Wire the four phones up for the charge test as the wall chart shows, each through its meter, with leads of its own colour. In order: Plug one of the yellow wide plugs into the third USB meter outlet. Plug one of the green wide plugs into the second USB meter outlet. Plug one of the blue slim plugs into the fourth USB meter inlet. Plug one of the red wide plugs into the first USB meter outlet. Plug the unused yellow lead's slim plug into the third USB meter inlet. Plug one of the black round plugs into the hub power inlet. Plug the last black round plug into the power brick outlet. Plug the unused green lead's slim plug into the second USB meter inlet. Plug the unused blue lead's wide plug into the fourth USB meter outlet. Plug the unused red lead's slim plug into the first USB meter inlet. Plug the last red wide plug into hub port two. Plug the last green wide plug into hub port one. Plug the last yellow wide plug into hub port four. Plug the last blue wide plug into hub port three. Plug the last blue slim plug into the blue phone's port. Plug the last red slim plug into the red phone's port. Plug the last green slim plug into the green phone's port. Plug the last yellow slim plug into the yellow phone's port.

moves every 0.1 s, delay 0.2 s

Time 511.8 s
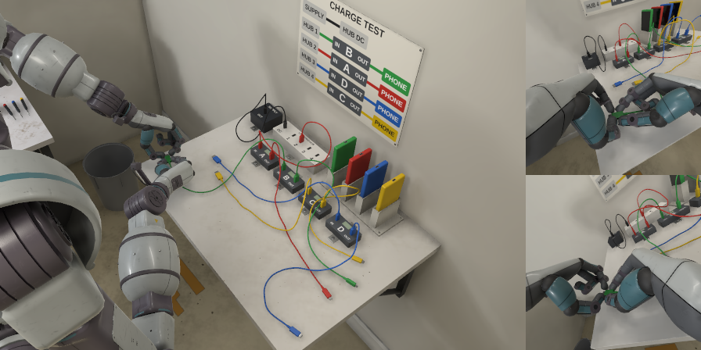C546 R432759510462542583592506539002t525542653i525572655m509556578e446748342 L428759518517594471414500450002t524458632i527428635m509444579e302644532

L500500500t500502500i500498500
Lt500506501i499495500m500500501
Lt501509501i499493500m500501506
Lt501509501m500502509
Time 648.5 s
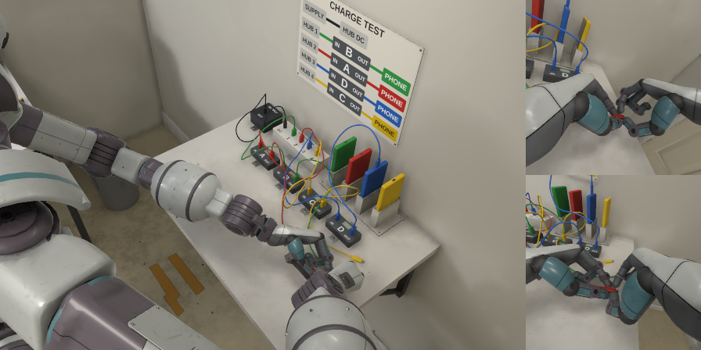C546 R543759403483594529587500549008t524538633i526577636m509555581e521645278 L539758411542547422413497451000t526455653i525428655m509445584e390727489

Rm500500507
Ri500499500m500499506
R500499500
hold
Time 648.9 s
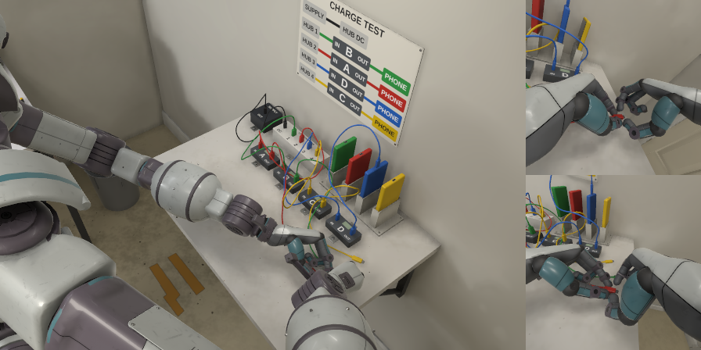C546 R543759403483594529587500549011t524536633i526580636m509555590e521645278 L539759411542547422413497451000t526455653i525428655m509445584e390727489

hold
R500499500
R502494496502500501500
R506485489506500503500
R511479480509500505500
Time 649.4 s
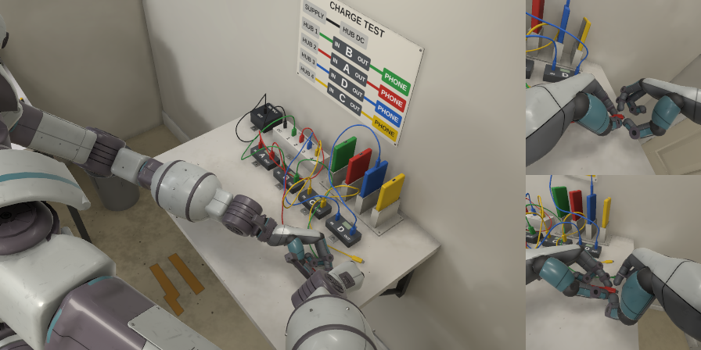C546 R543759403483594529587500549010t524536633i526580635m509554592e520645277 L539759411542547422413497451000t526455653i525428655m509445584e390727489

R515478472511500506500
R514483475510501506500
R508492486
R503498498502500501500
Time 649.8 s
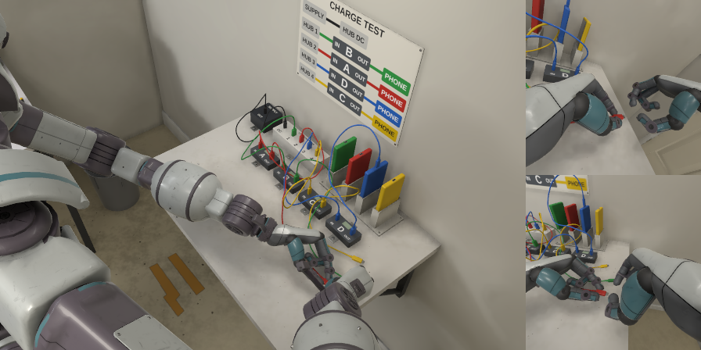C546 R548750395477588541587500549010t524536633i526580635m509554592e513640265 L539758411542547422413497451000t526455653i525428655m509445584e390727489

R501501501
hold
hold
hold
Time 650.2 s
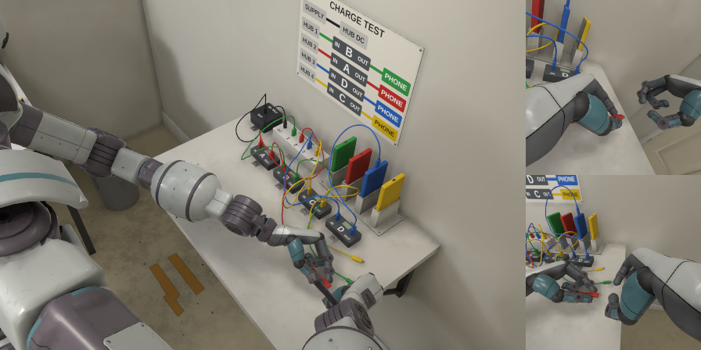C546 R549749393476587544587500549010t524536633i526580635m509554592e512640265 L539759411542547422413497451000t526455653i525428655m509445584e390727489

hold
hold
R500501500
hold
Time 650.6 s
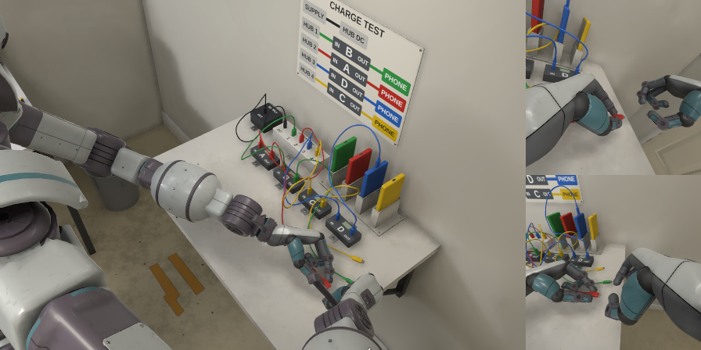C546 R549749393476587544587500549010t524536633i526580635m509554592e512640265 L539759411542547422413497451000t526455653i525428655m509445584e390727489

hold
hold
L499482505505500503500e507488514
L499463511510500506500e514476527
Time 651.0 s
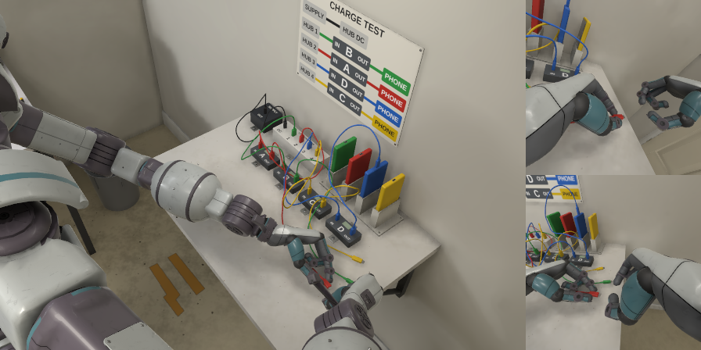C546 R549749393476587544587500549010t524536633i526580635m509554592e512640265 L539759411542547422413497451000t526455653i525428655m509445584e390727489

L500447516514501508500e523465535
L498447515515501509500e528460534
L499444516516501510500e532455532
L499444516517501510500e535451529
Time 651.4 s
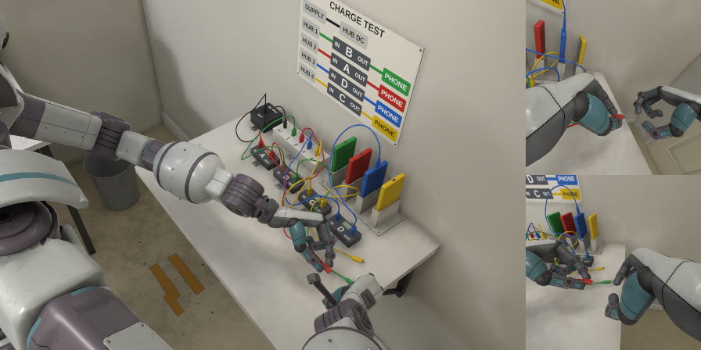C546 R549749393476587544587500549010t524536633i526580635m509554592e512640264 L539744415537561430413497451000t526455653i525428655m509445584e394720497

L499444516517501510500e537449525
L499444516517501510500e538448521
L499443516516501511500e539445516
L500445516517501511500e538444512
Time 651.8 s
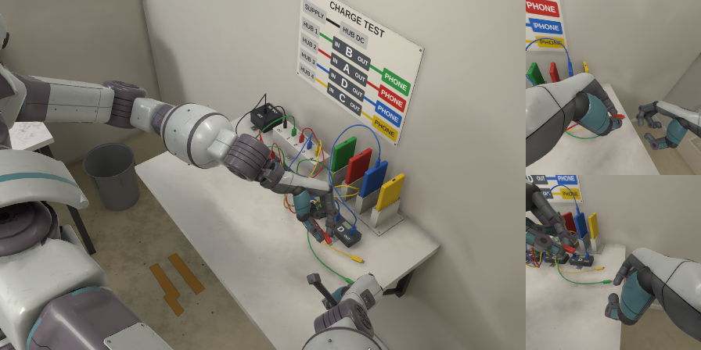C546 R549750393476587544587500549010t524536633i526580635m509554592e512640265 L538722422529579445413497450000t526455653i525428655m509445584e407702509

L504451520517501511500e536444508
L509460526517501511500e534446505
L517473534517501511500e529452502
L523484540517501511500e526458499
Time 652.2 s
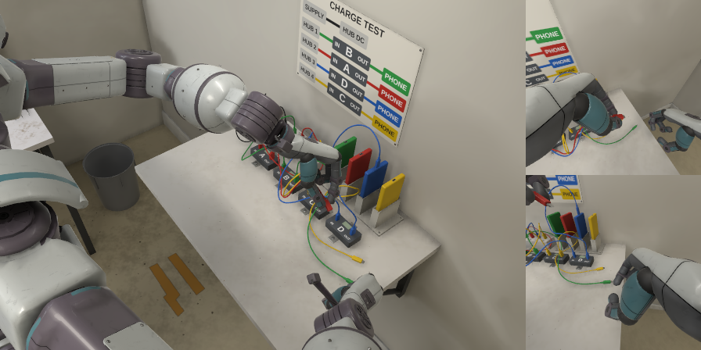C546 R549749393476587544587500549010t524536633i526580635m509554592e512640265 L538702431516592464414496450000t526455653i525428655m509445584e421681514

L528492544517501510500e523463496
R499498499500499499500 L529497546517500509500e521467494
R495488494500498494500 L529499546517500509500e521470491
R491477489500497487500 L529499546516500509500e521472489
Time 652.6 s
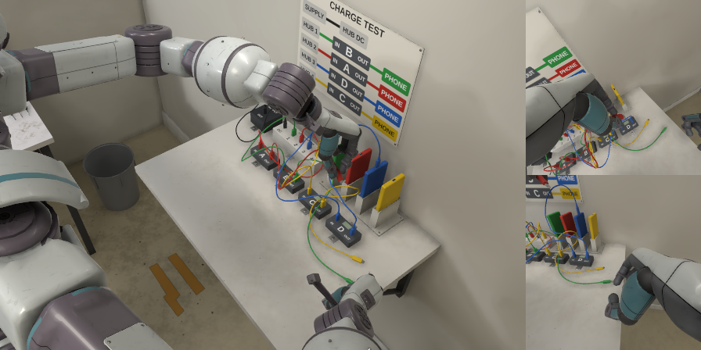C546 R549749393476587544587499549010t524536633i526580635m509554592e512640264 L548697451500599489414495450000t526455653i525428655m509445584e434660513

R487470486500496483500 L529499545516501509500e521474486
R488469486500495481500 L528498545517501508500e522475484
R494473490500494480500 L529500546517500508500e522477481
R501480495500494481500 L529504545517500509500
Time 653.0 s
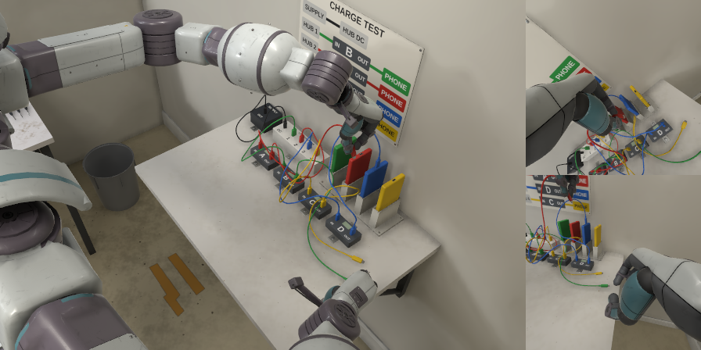C546 R545739388493590542582481554010t524536633i526580635m509554592e503638255 L559696470487599511414494449000t526455653i525428655m509445584e443649508

R510486503501494481500 L526514537517501509500
R517491508501495481500 L520526527517501508500
R524496513500495481500 L511538514515501507500
R528499516500495481500 L504541504512501505500e513513479
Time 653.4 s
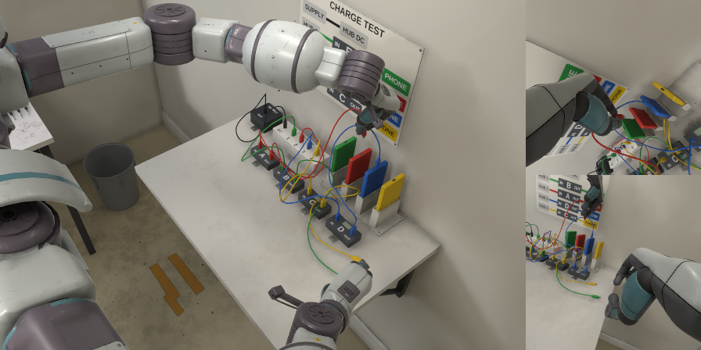C546 R548732387512590543571462559010t524536633i526580635m509554592e500637252 L567699486475592530415494448000t526455653i525428655m509445584e450644500

R528500518501495482500 L501536498507501503500
R524500515501496484500 L500525499
R514500509500498490500 L499513500
R505500504500499496500 L499505499500500499500
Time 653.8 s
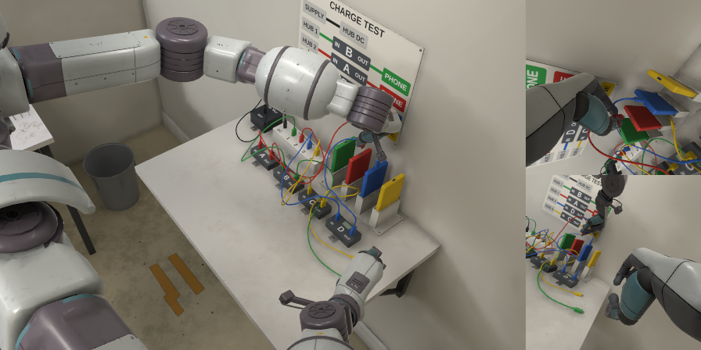C546 R560731393531584544555446564010t524536633i526580635m509554592e505640257 L569713488469585542415494448000t526455653i525428655m509445584e456649491

hold
hold
hold
hold
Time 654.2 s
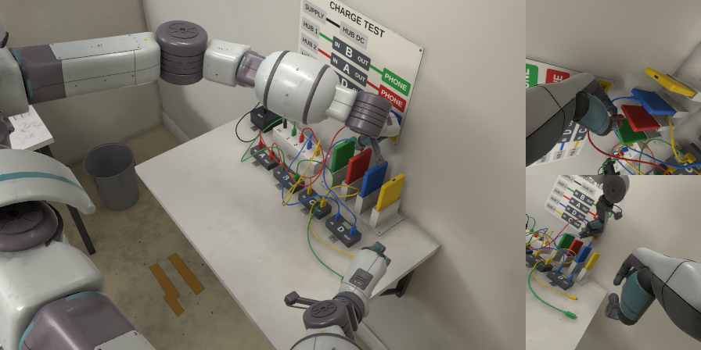C546 R562731395536582545550443565010t524536633i526580635m509554592e508641260 L569715488469585542415495448000t526455653i525428655m509445584e456651491

hold
hold
hold
L501501501499500500500
L502503502498499500500
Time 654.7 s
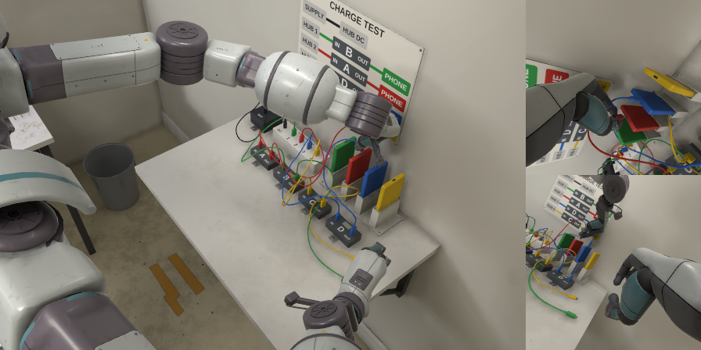C546 R563731395536582545551443565010t524536633i526580635m509554592e508641260 L569715488470585542415495448000t526455653i525428655m509445584e456651491

L502504502
L501504501
L499503500
L498502499
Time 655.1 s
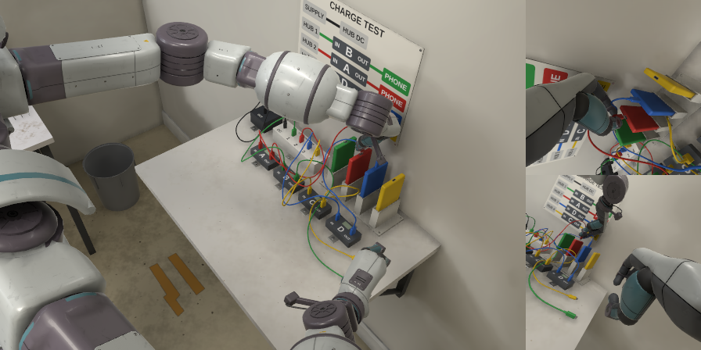C546 R562731395536582545551443565010t524536633i526580635m509554592e508641260 L570716488469586540415494447000t526455653i525428655m509445584e456651490

L498501499
L497501498
hold
L498501498500501500500
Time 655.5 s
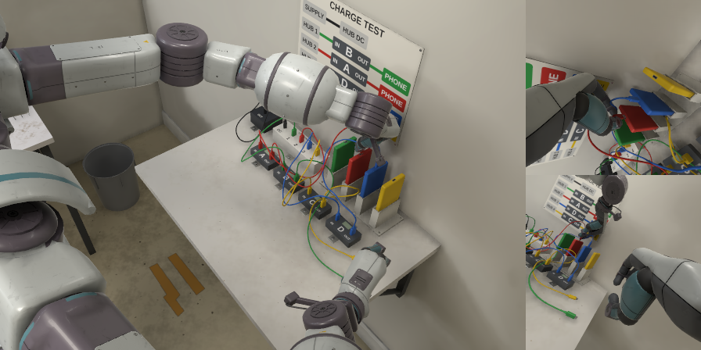C546 R562731395536582545550443565010t524536633i526580635m509554592e508641260 L569717488469586540415495447000t527455653i525428655m509445584e455652491

L499502499500503500500
L499502500500505500500
L500502502
R500500500 L502502502
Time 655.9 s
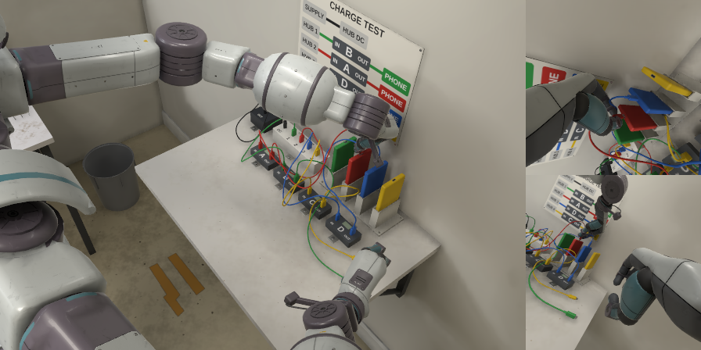C546 R563731395536582545551443565010t524536633i526580635m509554592e508641260 L569717488470586541414495449000t527455653i525428655m509445584e455652492

L503502502499495501500
L503503502499491501500
L501503501500494500500
L500503499501501500500
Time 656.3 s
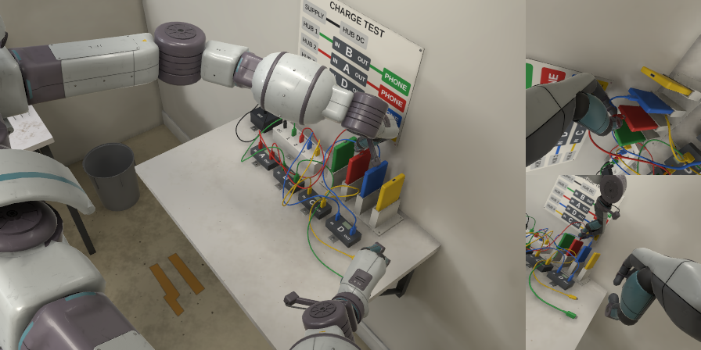C546 R562731395536582545550443565010t524536633i526580635m509554592e508641260 L569717488469586540415494448000t526455653i525428655m509445584e456652490

hold
L499503501500502500500
hold
hold
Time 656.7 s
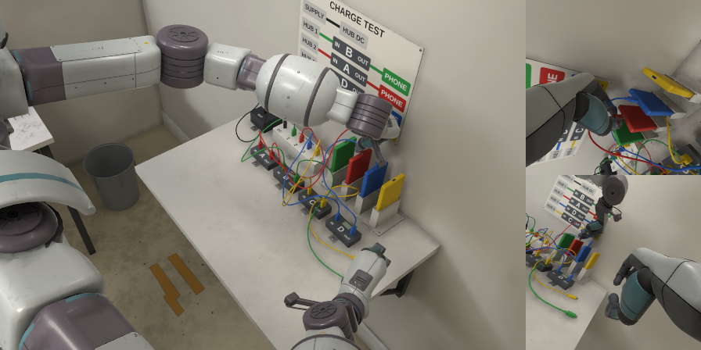C546 R562731395536582545551443565010t524536633i526580635m509554592e508641260 L569717488469586540416495447000t526455653i525428655m509445584e456652490

hold
L500503500500501500500
L499504501
L499504501500499500500
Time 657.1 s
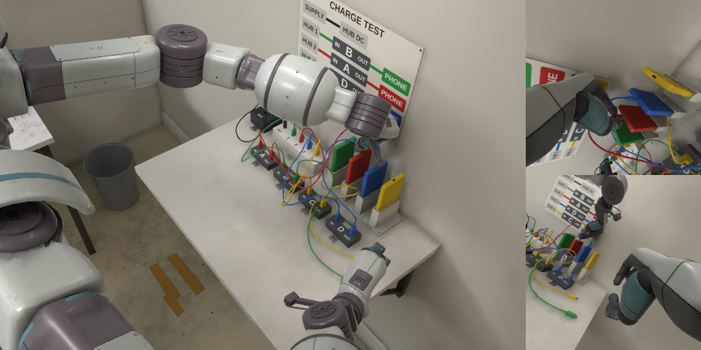C546 R562731395536582545551443565010t524536633i526580635m509554592e508641260 L569717488469586540415495447000t526455653i525428655m509445584e456652490

L499504501500496501500
L500504500500499501500
L500505500500503500500e498498505
Re502496501 L499505500500501500500
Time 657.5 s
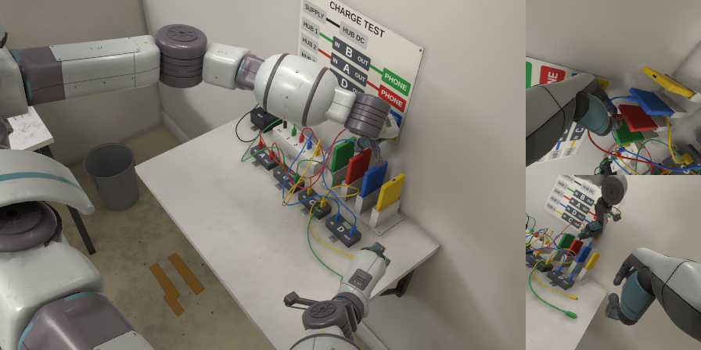C546 R562731395536582545550443565010t524536633i526580635m509554592e508641260 L569718488469586540416495446000t526455653i525428655m509445584e456653490

L499506501499497500500
L500506500
L500506500500498501500
L500506499
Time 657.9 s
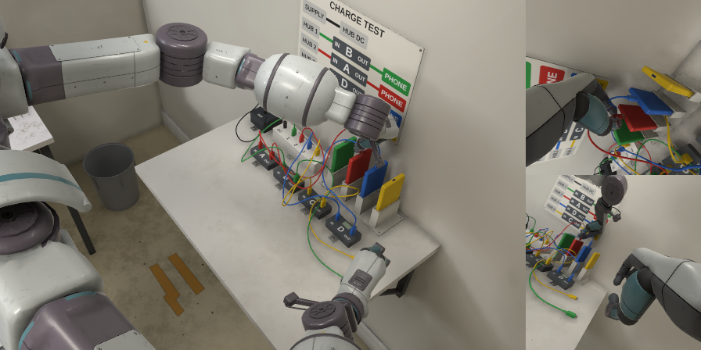C546 R562731395536582545550442564010t524536633i526580635m509554592e508640260 L569718488469586540416495446000t526455653i525428655m509445584e456652490

hold
hold
hold
hold
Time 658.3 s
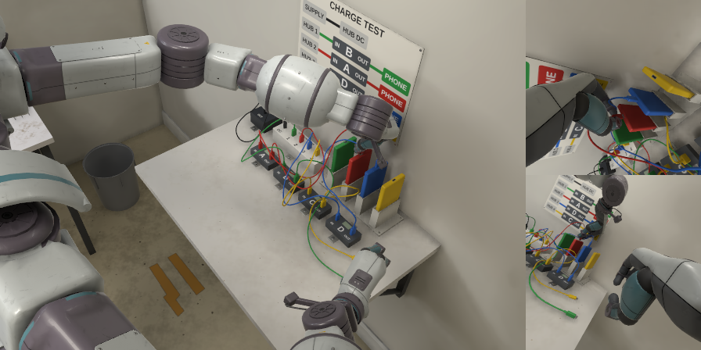C546 R562731395536582545551443565010t524536633i526580635m509554592e508640260 L569718488468586540417495445000t526455653i525428655m509445584e456652489

L500505500499501500500
L501504500
L502505501500497500500
L502505501500494501500
